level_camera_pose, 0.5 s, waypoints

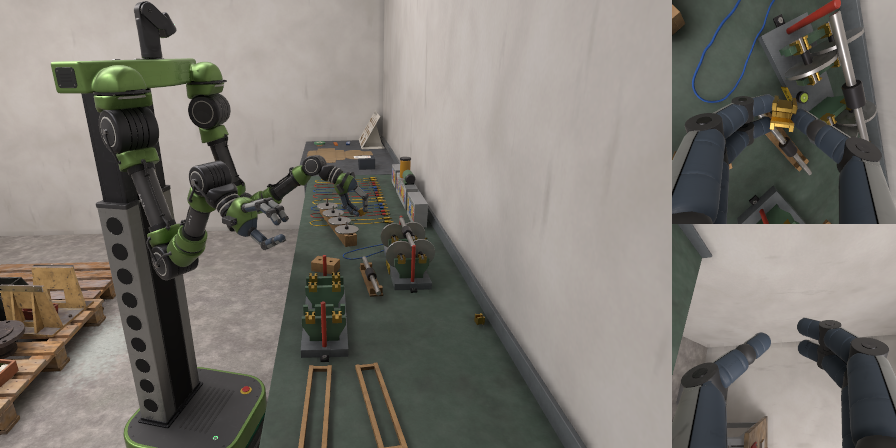R -129 341 905, 78 3 -63, 2 -100 -2, 24, tips 0 -21 145, 12 21 147, -12 20 147. L 80 535 1595, 51 86 -1, 74 -44 -51, 15, tips 0 15 144, 12 -16 146, -12 -17 146. Base. Camera 1600, -1 35 94, 100 2 0
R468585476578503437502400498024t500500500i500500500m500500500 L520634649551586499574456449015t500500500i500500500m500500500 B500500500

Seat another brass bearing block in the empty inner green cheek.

R468585476577502436502400499025t500499500m500501500 L503630597547585477543455422001t500484493i500514495m500515494
